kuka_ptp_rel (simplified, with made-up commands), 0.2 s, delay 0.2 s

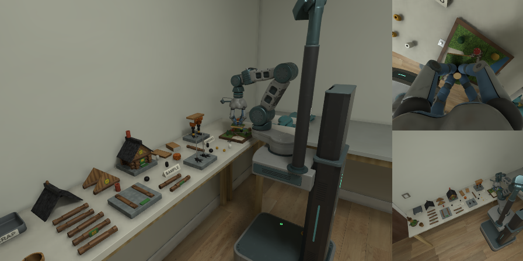R joints 22 -17 -34 142 1 72 99, 379 -79 113, 0 0 -100, -25 -97 0, 13, tips 0 -16 157, 15 0 157, 0 16 157, -17 0 157. Torso joints 532. Base. Camera -292 1153 562, 60 -73 -34, -78 -62 -4

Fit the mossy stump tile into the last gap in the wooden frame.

PTP_REL {A1 2.76, A2 -6.32, A3 0.43, A4 1.60, A5 0.08, A6 -2.00, A7 5.93}
GRIP(0.4)
